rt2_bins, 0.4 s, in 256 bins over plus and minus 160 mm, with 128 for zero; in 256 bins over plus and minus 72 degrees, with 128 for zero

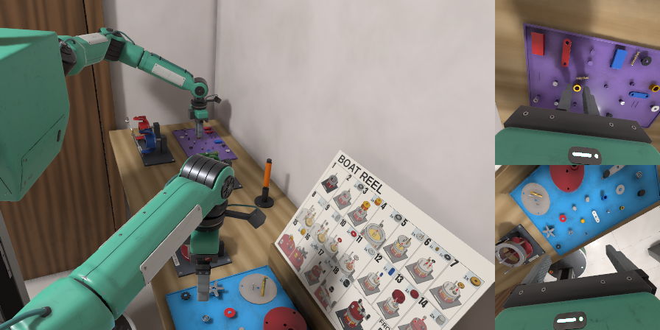R 518 -256 998, 0 0 -100, 0 -100 0, 110. L 454 698 830, 0 0 -100, 36 -93 0, 21. Base. Camera 530 -764 1536, 9 86 -50, 100 -6 8

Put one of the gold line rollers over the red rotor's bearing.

0 128 128 128 128 128 128 0 128 128 120 128 128 128 206 128 128 128
